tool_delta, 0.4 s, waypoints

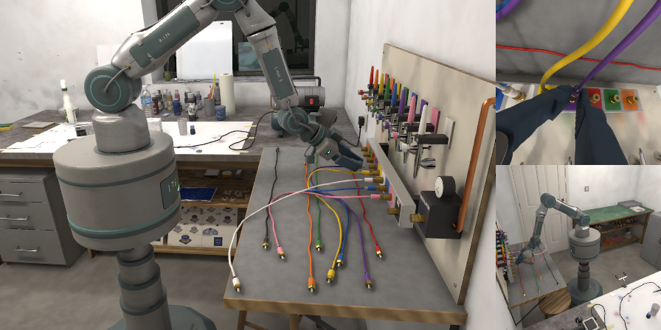R 313 427 1021, 80 60 8, 8 -24 97, 12. Base. Camera 1363, -2 38 92, 100 4 0

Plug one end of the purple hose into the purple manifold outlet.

R491503508500500500496 B500500500
